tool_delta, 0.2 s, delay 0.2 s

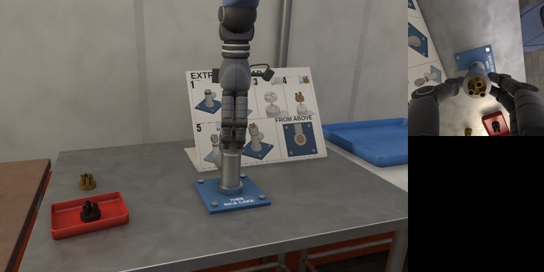R 67 246 718, -1 100 0, -4 0 -100, 45, tips 0 -34 176, 15 34 178, -15 34 178. Camera 401, 0 33 95, 100 -1 0

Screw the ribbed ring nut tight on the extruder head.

R500502501500501590485t500529489i500478494m500477493
